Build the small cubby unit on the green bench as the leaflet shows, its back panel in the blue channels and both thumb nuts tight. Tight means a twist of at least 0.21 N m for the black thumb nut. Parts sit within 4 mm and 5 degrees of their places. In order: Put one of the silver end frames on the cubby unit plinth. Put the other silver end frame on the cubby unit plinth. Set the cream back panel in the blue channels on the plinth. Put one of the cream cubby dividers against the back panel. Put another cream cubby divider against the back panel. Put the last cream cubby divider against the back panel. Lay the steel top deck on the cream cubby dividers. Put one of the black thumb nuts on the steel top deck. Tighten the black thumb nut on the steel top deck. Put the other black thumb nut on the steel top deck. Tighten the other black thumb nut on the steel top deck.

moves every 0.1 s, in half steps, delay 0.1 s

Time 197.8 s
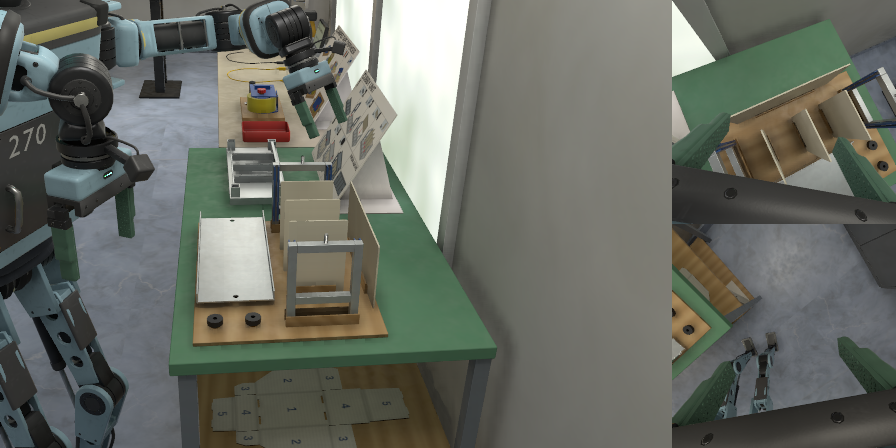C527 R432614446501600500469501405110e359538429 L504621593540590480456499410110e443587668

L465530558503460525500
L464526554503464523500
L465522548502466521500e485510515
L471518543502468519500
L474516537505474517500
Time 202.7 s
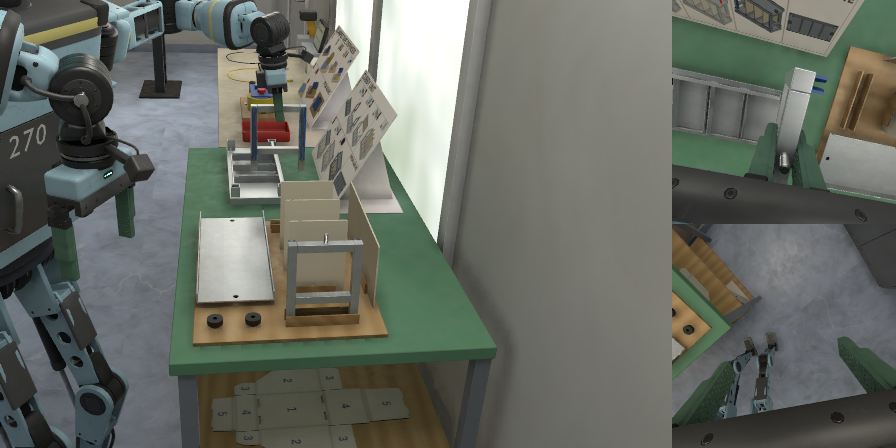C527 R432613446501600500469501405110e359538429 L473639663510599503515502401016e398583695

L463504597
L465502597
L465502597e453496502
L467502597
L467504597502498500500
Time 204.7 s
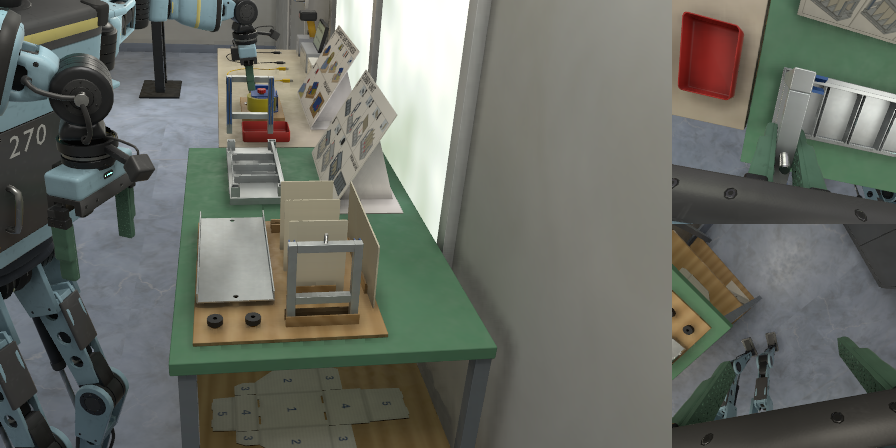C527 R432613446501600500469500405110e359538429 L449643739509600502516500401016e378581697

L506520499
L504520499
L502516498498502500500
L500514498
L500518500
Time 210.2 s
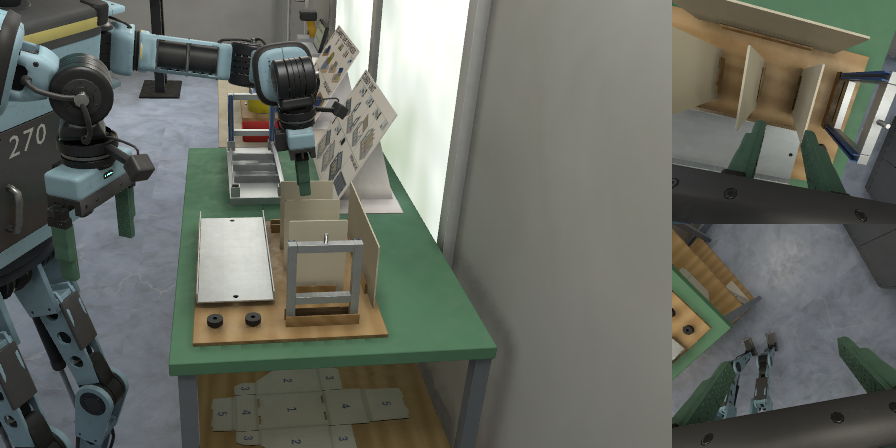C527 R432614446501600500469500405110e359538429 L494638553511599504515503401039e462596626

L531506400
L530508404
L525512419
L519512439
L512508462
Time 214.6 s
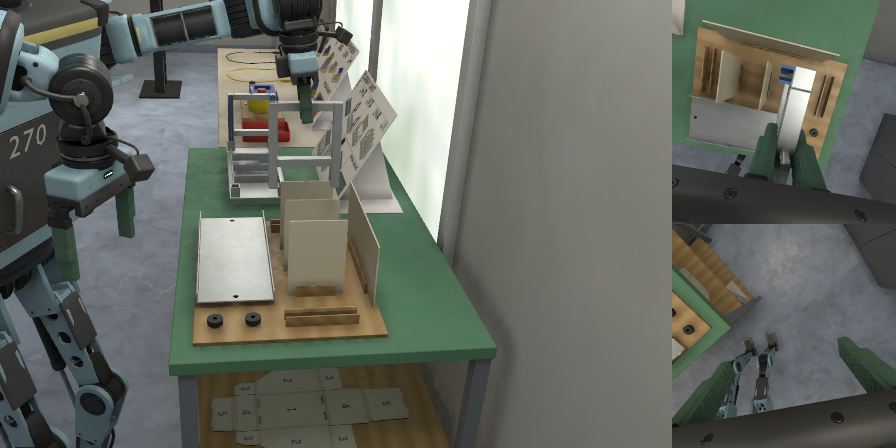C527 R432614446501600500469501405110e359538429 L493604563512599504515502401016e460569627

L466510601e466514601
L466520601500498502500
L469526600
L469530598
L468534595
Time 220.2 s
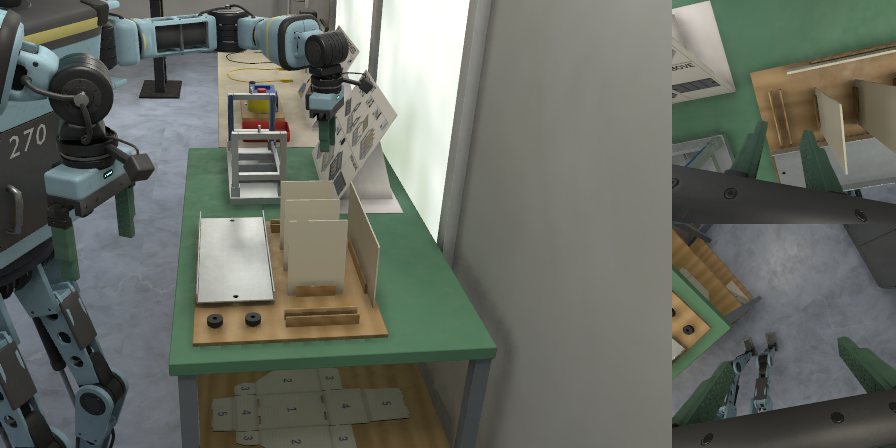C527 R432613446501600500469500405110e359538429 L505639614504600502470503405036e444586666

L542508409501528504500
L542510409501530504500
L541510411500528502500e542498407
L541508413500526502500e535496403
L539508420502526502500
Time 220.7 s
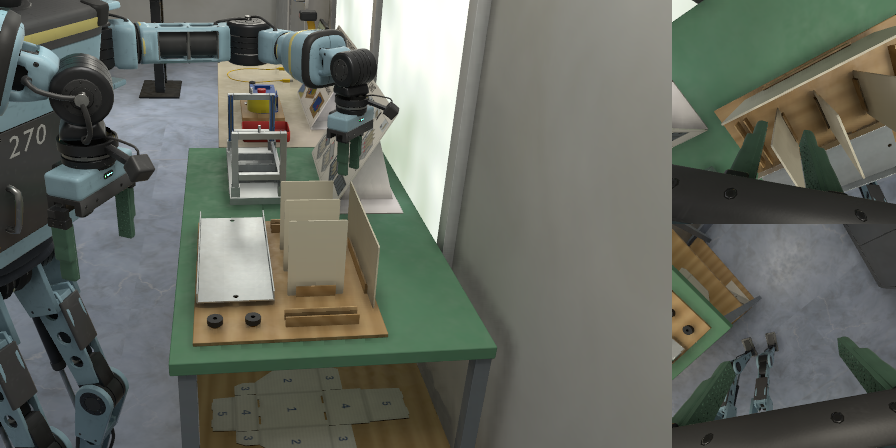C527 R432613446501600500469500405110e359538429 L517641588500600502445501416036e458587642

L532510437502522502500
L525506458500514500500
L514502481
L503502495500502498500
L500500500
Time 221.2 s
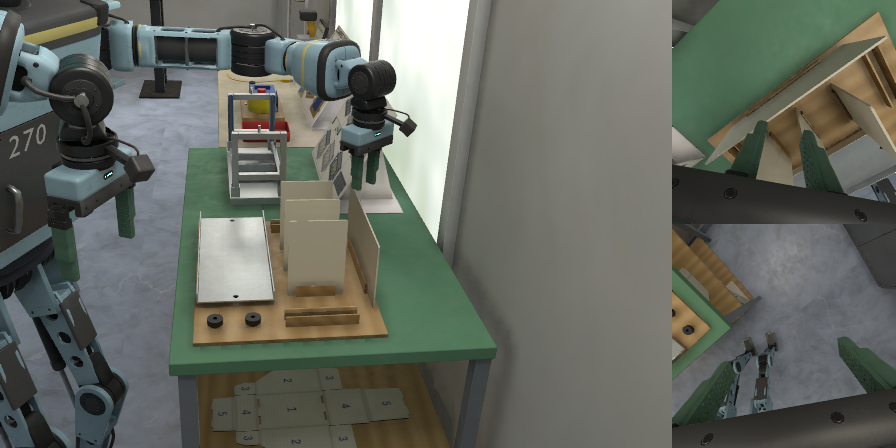C527 R432614446501600500469500405110e359538429 L523643576498600502434501425036e463588622

hold
hold
L502508500500508500500
L502516500500518500500
L502526500500526500500
L502532500500532500500
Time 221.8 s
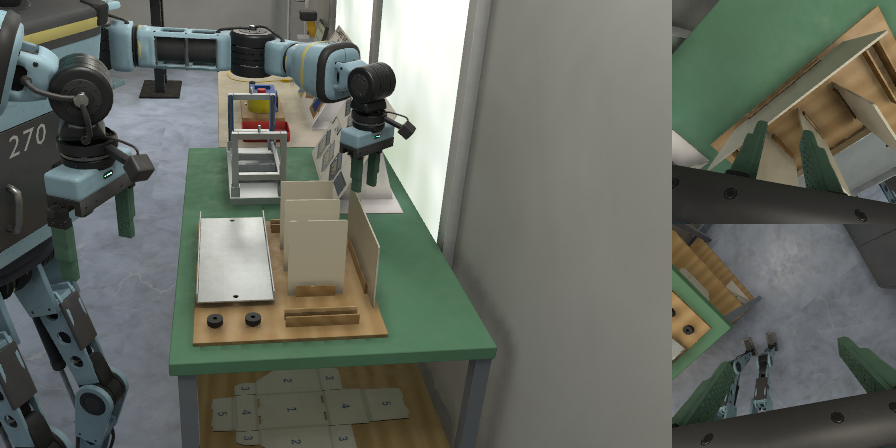C527 R432614446501600500469500405110e359538429 L523644576499600502429501430036e463588621

L502536502500536502500
L502534500500538500500
L502534500500538500500
L502534502500536500500
L504534503500536500500
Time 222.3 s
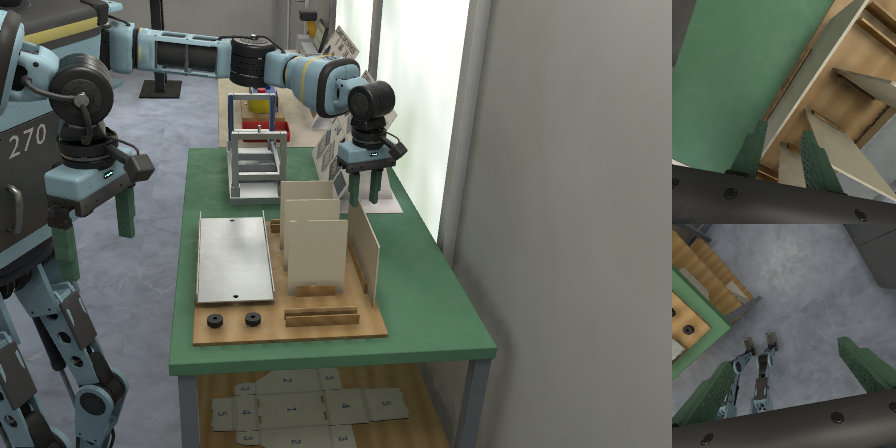C527 R432614446501600500469500405110e359538429 L524654576498600502409500458036e462593620

L504532501500534500500
L502530500500526500500e501508496
L500530500500516500500e500508498
L500534500500508500500e499514496
L500536498e497516493
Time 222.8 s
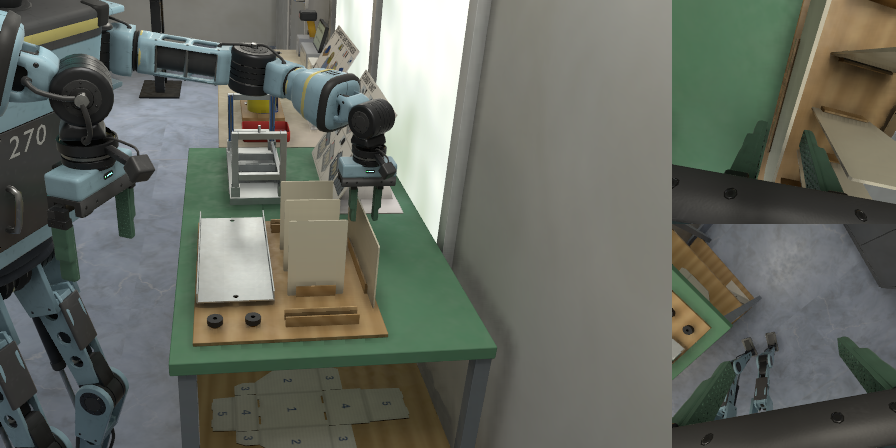C527 R432614446501600500469500405110e359539428 L524663576498600502401499483036e462597619

L500524500e497512495
hold
L500500500
L500502500500500500464
hold
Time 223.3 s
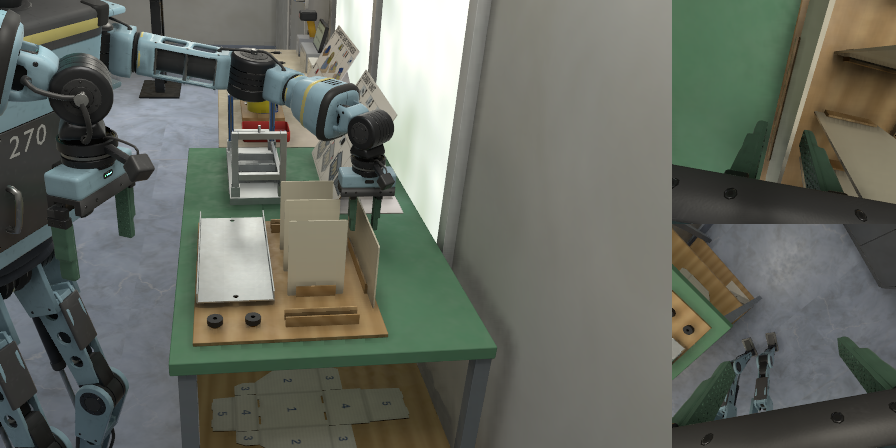C527 R432613446501600500469501405110e359538429 L524668576498600502401499485036e462599618

hold
hold
hold
hold
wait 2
L500476500
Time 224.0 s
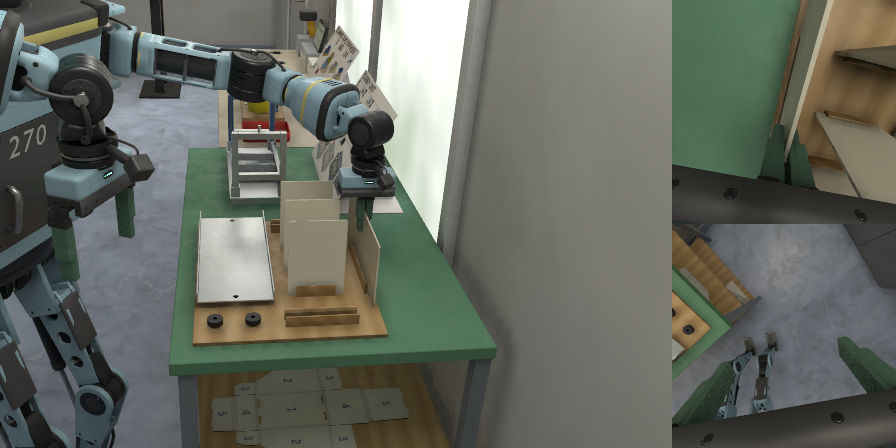C527 R432613446501600500469500405110e359538429 L524668576498600502401499485002e462600617

L500452502
L498434508
L494430517
L488424536
L482420556e490458567
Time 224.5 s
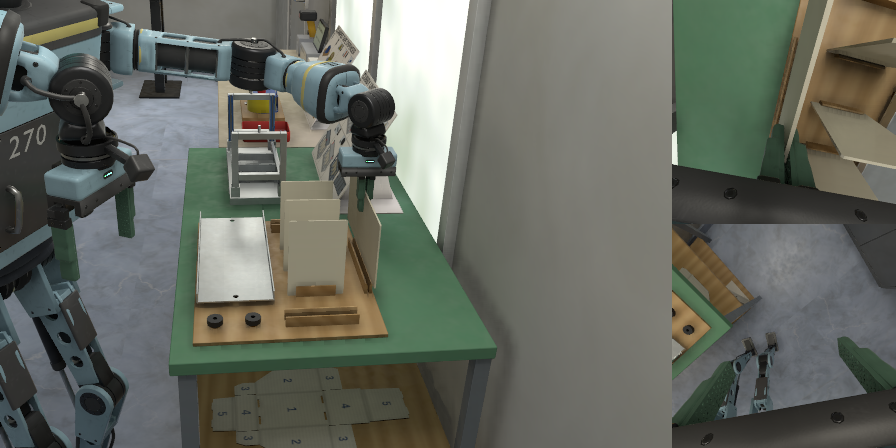C527 R432613446501600500469501405110e359538429 L524655578499600502401499485002e462594622

L480422567e484458574
L476430575e478466575
L473436578
L473438582
L470448586
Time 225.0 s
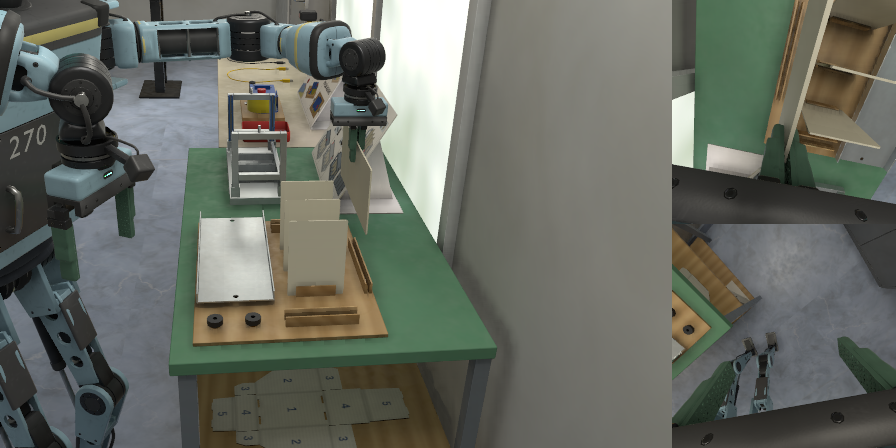C527 R432613446501600500469501405110e359538429 L518635596499600502401499485002e458584642

L467452587
L467458591
L464464593
L464472595
L462476594502500500500e448492561
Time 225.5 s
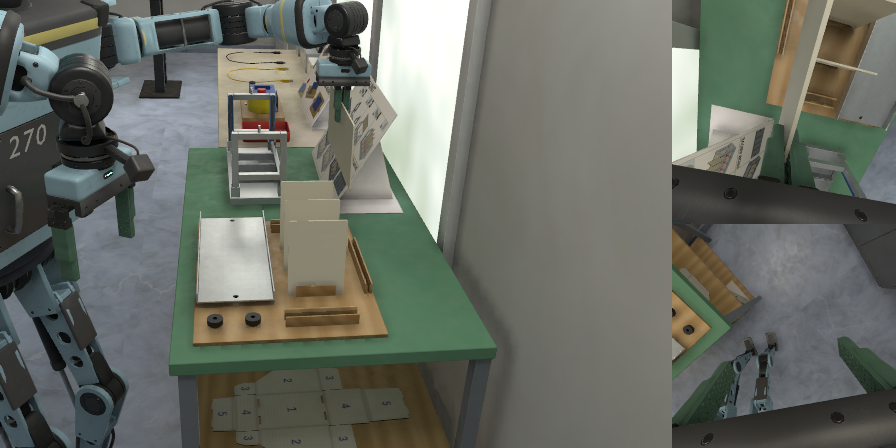C527 R432614446501600500469501405110e359538429 L509622621498600502401499485002e447581662

L459482596504500501500
L459486598506498501500
L459490598506498501500
L458496595506500501500
L456500595
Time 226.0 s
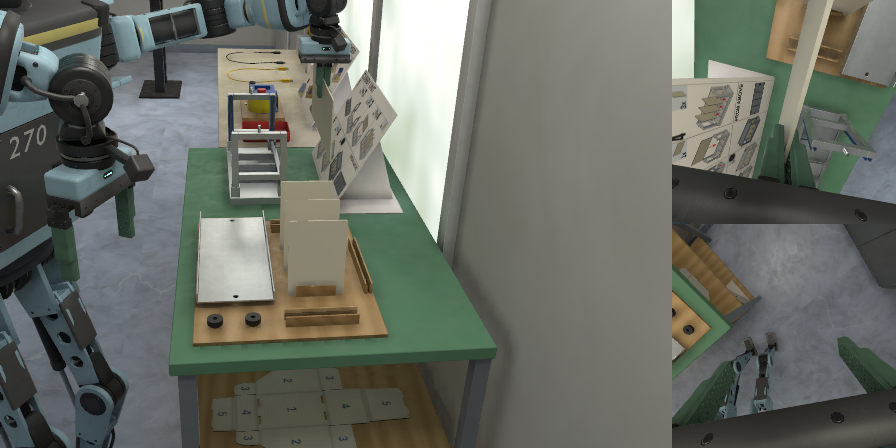C527 R432613446501600500469501405110e359539428 L499618648498600505401499484002e432581678

L456500595
L456500595
L456500595502498502500
L454500594
L454500593
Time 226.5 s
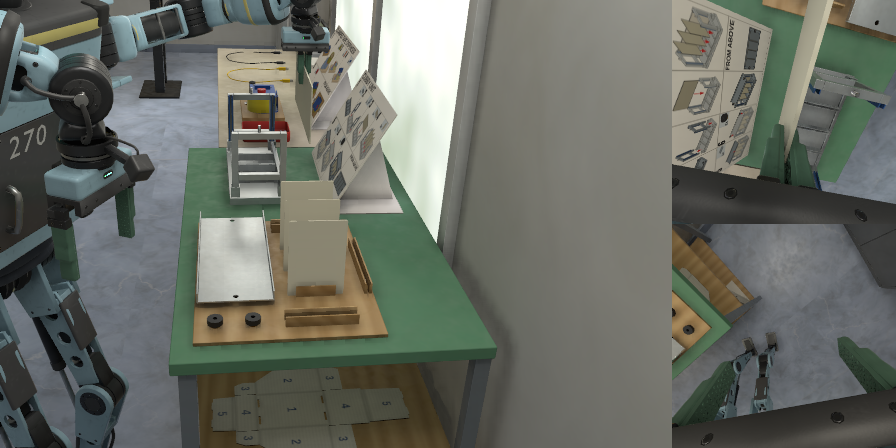C527 R432613446501600500469501405110e359539428 L487618674497600506401498484002e416584688

L454500591
L458498585
L468496567
L478496546
L489498524
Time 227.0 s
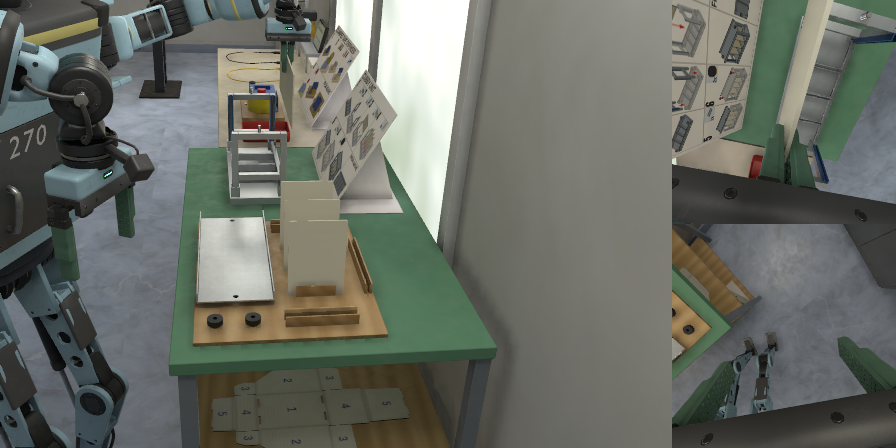C527 R432613446501600500469501405110e359539428 L475618697496600505401497483002e404586693

hold
hold
L500500498
hold
hold
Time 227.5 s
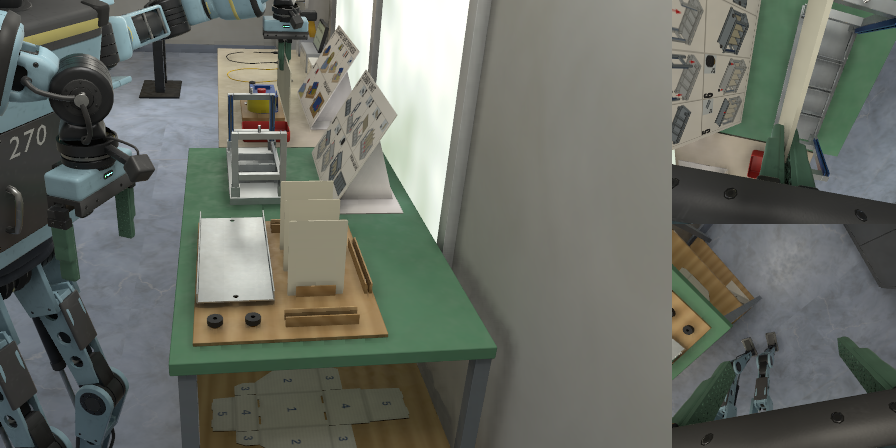C527 R432614446501600500469500405110e359539428 L474617700496600506401497483002e403587694

L492502498
L484506497
L482510496498500498500
L484510497
L490512498e487510503
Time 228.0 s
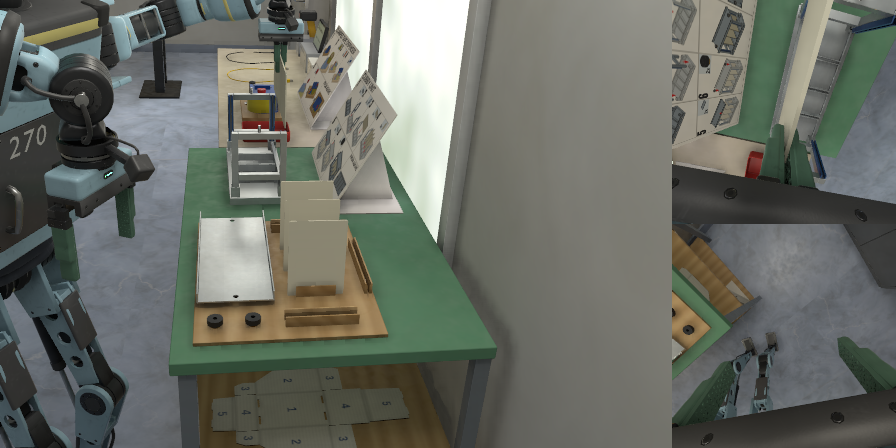C527 R432613446501600500469500405110e359539428 L471619700497600505401498483002e399587695

L498514500
L502512500
L500514498
L499512496
L499510496498500500500
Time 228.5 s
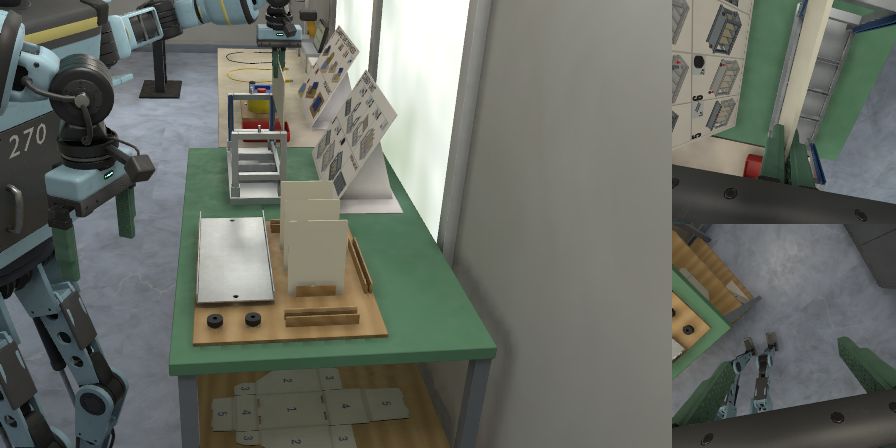C527 R432614446501600500469500405110e359538429 L470623699497600505401498483002e397589695

L500510500494500499500
L501510506492500498500
L499512506
L499514504498500500500
L500510502
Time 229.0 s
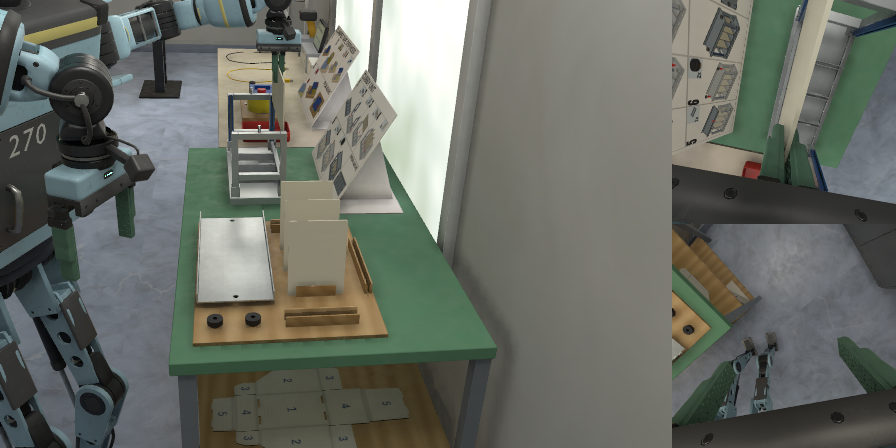C527 R432613446501600500469500405110e359538429 L470626700498600501401498483002e396589695

hold
hold
hold
L500524500
L500548500
L500562500
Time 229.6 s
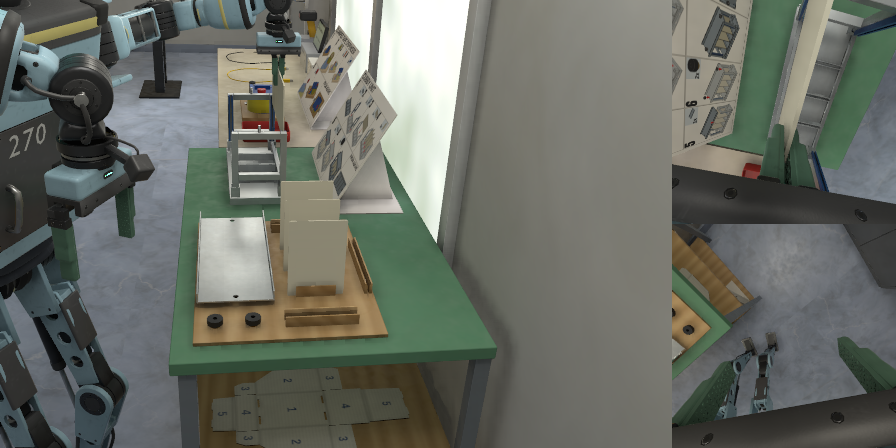C527 R432613446501600500469501405110e359538429 L470629700498600501401498484002e395589695

L500570500
L500574500
L500572500e500508500
L500562500e500510500
L500550500
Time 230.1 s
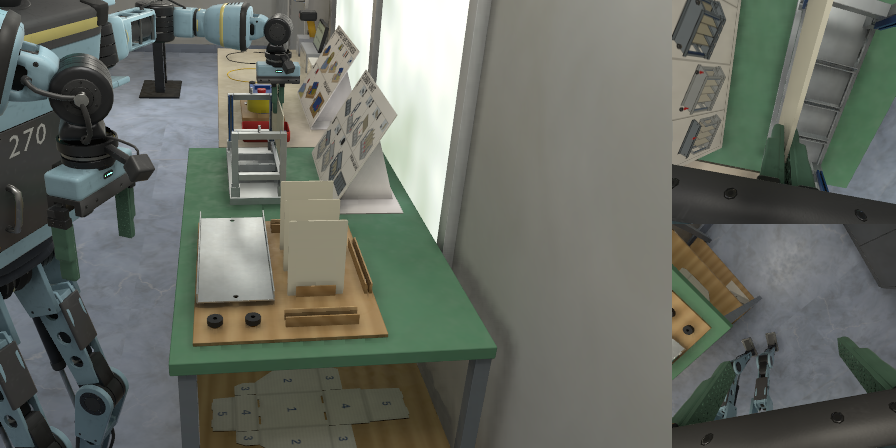C527 R432613446501600500469500405110e359538429 L470649700498600500401498483002e394590696

L500534500
L500526500
L500512498
hold
L500502500
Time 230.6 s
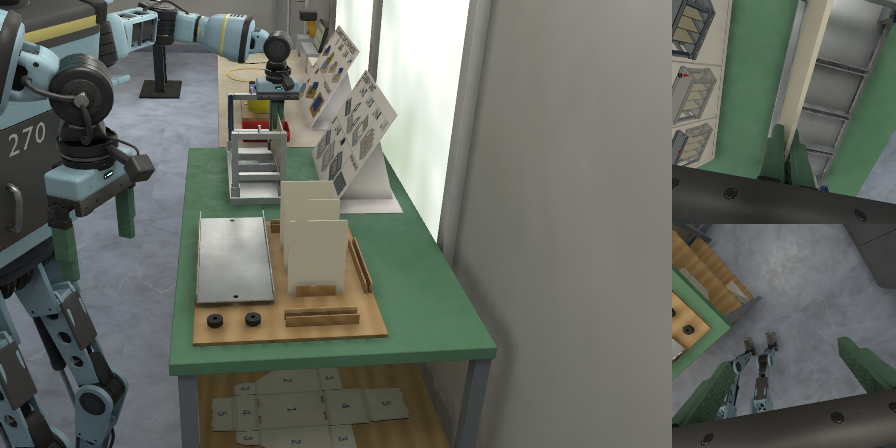C527 R432614446501600500469500405110e359538429 L470658700498600500401498483002e395590695

hold
L500502500500500500524
hold
hold
hold
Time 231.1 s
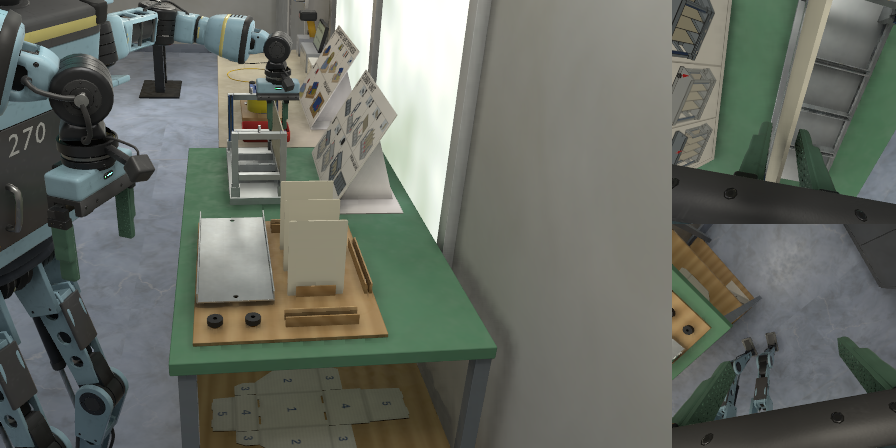C527 R432614446501600500469500405110e359538429 L470658700498600500401498483026e395591695

L500496500
L500476500
L501452496500498500500
L503428486498490500500
L506414473498480500500
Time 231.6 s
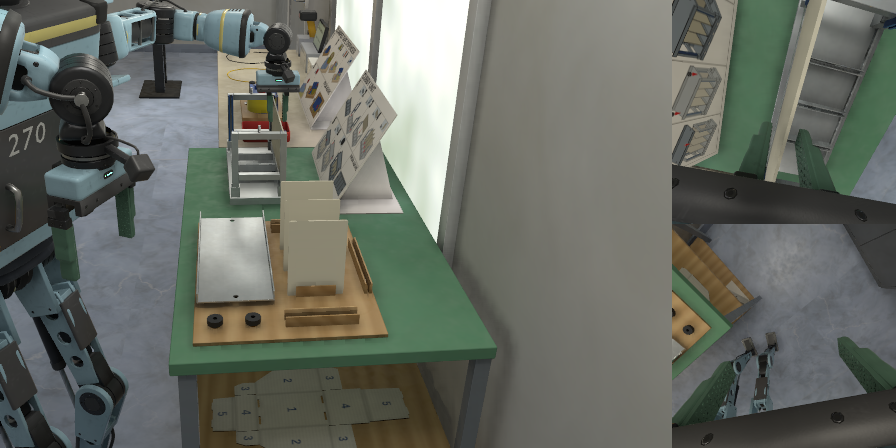C527 R432613446501600500469500405110e359538429 L470651699498600500402498482026e394590696

L509418455500470500500
L513428437500466500500
L516440426498464500500
L515452417496464499500e528500494
L517466412498464498500
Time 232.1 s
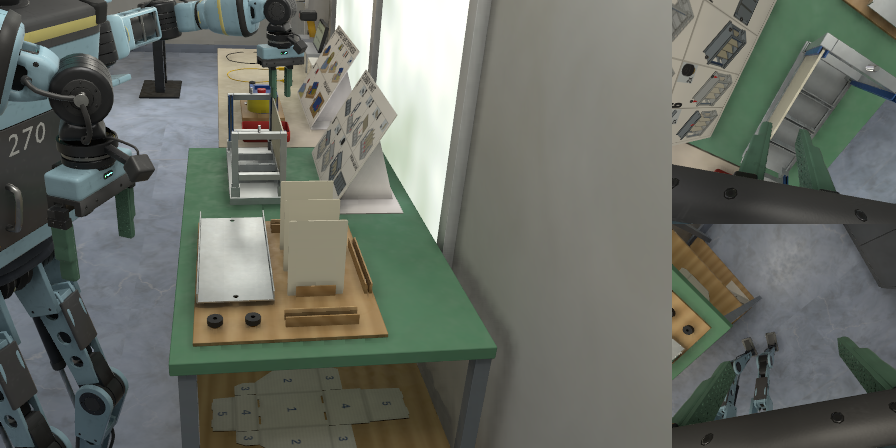C527 R432613446501600500469500405110e359538429 L473630684500600500411500454026e397588695

L519478408498464498503
L520484404496464497500
L518496404498462500503
L520504406498462500500
L520510406496464499500
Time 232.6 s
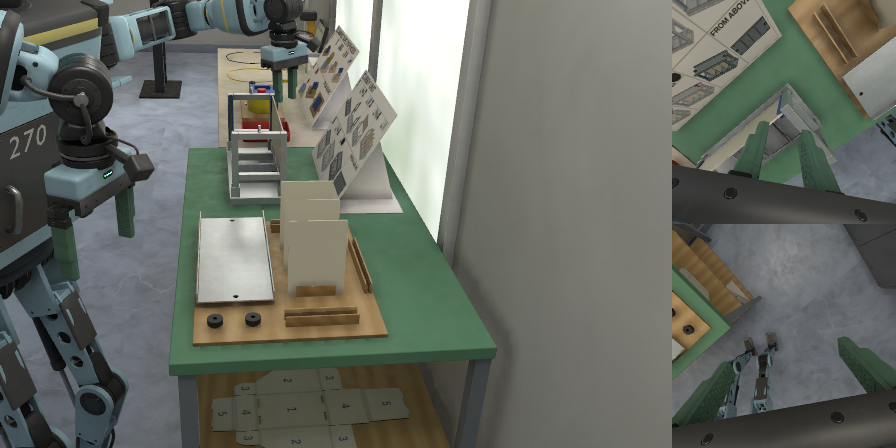C527 R432613446501600500469500405110e359538429 L478626658502600501433502426032e408587692

L518516406496464497500
L518518406498464498500
L520522406498464498500e558488469
L519526408498462498500e556486467
L519528410496462497500
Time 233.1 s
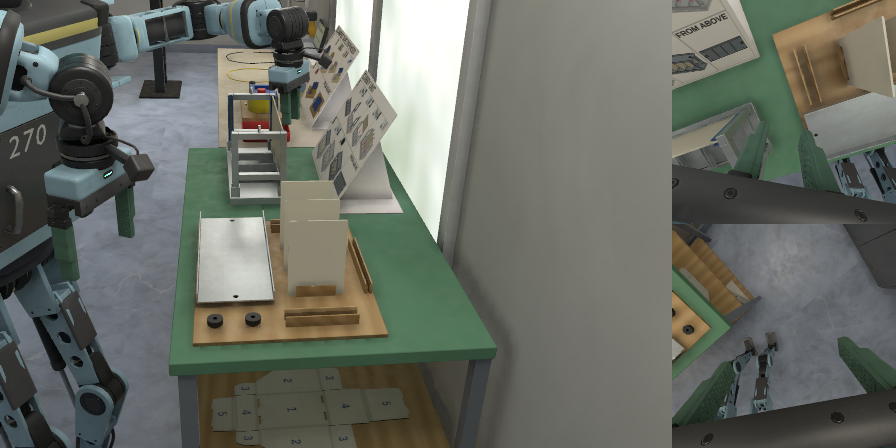C527 R432613446501600500469500405110e359538429 L483631632505600501462503407032e423584685

L519532410496464499500
L521532410498464500500
L520534412498464498500
L518534416498464498500
L517532420498466498500
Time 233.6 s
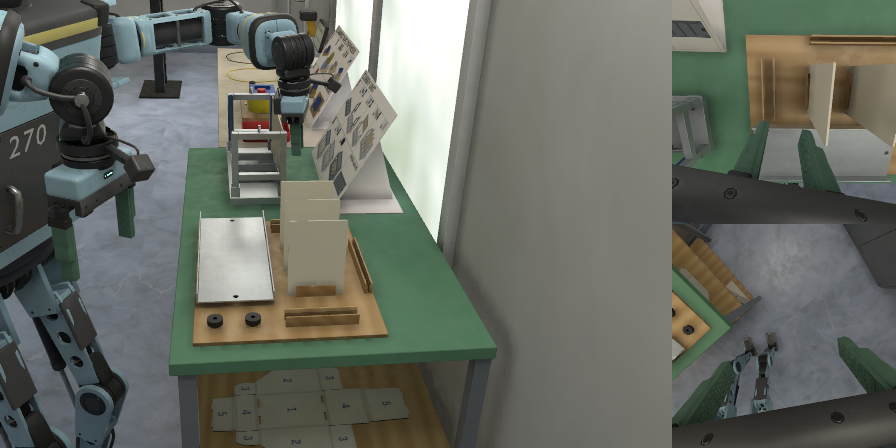C527 R432614446501600500469500405110e359538429 L488640608506600503497503400032e440583671

L513526437498474498500
L511520457498482498500
L505510478e512496484
L501502494498498500500
hold
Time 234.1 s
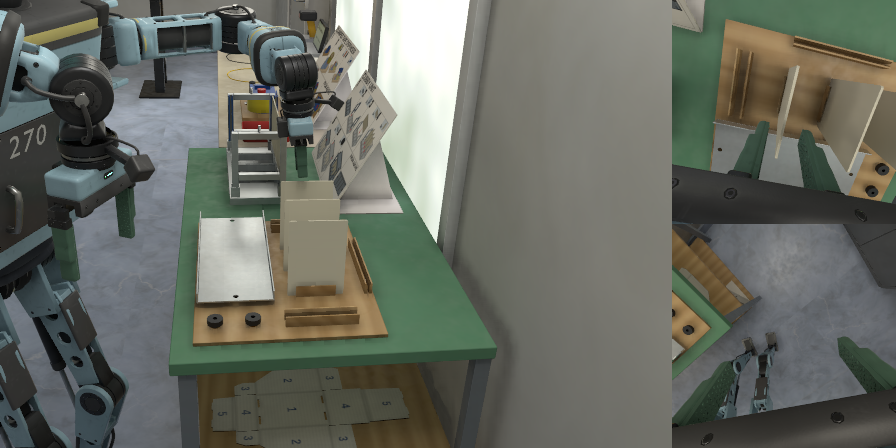C527 R432614446501600500469500405110e359538429 L491645595507600504515503401032e449585660

hold
hold
L506520501
L514540503
L518556504
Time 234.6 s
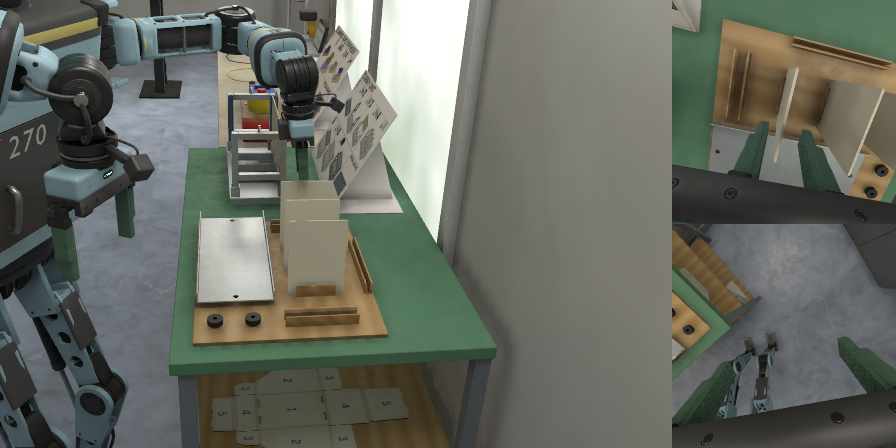C527 R432614446501600500469501405110e359538429 L492648595507600503515502401032e449585660

L516560503
L510554502
L504538501
L500520500
hold
